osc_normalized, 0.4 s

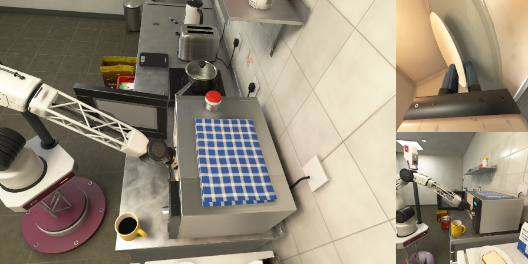R 697 504 76, 61 62 -50, -35 -36 -87, 19. Camera 956 77 936, -32 53 -79, 77 63 11

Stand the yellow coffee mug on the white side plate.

[-0.048, -0.051, 0.012, 0.000, -0.014, 0.014, 0.53]
